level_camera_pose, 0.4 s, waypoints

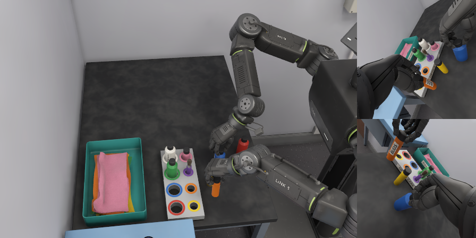R 177 1010 793, 0 100 0, -91 0 -41, 15, tips 13 25 105, 18 53 106, 3 54 105, -11 47 102, -23 49 92. L 148 959 644, 1 100 0, 89 0 -46, 16, tips 12 -25 104, 18 -53 105, 3 -54 106, -11 -47 102, -23 -49 92. Base. Camera 1107, 2 73 68, 100 -3 0
R544753448500600500409500459015t500500500i500500500m500500500r500500500l500500500 L537740411501600500589500454016t500500500i500500500m500500500r500500500l500500500 B500500500

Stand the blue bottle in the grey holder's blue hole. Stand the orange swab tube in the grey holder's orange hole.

R544753448500600500409500459000t502518494i499489497m500493497 L524740416500600500593500463001t501484495i499510497m500506498
